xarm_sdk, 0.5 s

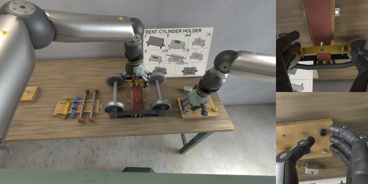R 461 -260 73, 0 6 -100, -7 100 6, 28, tips 0 -24 145, 23 22 146, 0 22 146, -23 22 146. L 592 22 127, 6 -2 -100, 10 99 -2, 98, tips 0 65 144, 23 -50 147, 0 -50 147, -23 -62 145. Base. Head 1 54. Camera 129 0 676, 58 1 -81, 2 -100 0
right.set_servo_cartesian([461.3, -259.8, 73.4, 176.4, 0.4, -176.2])
right.set_gripper_position(190)
right.move_thumb(0.0, -23.6, 144.7)
right.move_index(23.0, 22.4, 146.2)
right.move_middle(0.0, 22.4, 146.2)
right.move_ring(-23.0, 22.4, 146.2)
left.set_servo_cartesian([592.1, 22.2, 127.1, -179.0, 3.6, 174.1])
left.set_gripper_position(658)
left.move_thumb(0.0, 65.1, 144.1)
left.move_index(23.0, -50.4, 147.1)
left.move_middle(0.0, -50.3, 147.1)
left.move_ring(-23.0, -61.7, 145.2)
base.move(0.0, 0.0, 0.0)
head.move(1.2, 54.1)

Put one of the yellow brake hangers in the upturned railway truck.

right.set_servo_cartesian([461.7, -260.1, 73.0, 176.4, 0.4, -176.2])
right.set_gripper_position(193)
right.move_thumb(0.0, -24.6, 144.7)
right.move_index(23.0, 22.7, 146.3)
right.move_middle(0.0, 22.7, 146.3)
right.move_ring(-23.0, 22.7, 146.3)
left.set_servo_cartesian([591.9, 22.4, 113.0, -178.9, 3.5, 174.1])
left.set_gripper_position(555)
left.move_thumb(0.0, 59.0, 145.3)
left.move_index(23.0, -50.1, 147.1)
left.move_middle(0.0, -50.6, 147.1)
left.move_ring(-23.0, -52.6, 146.5)
base.move(0.1, 0.0, 0.0)
head.move(1.3, 54.0)
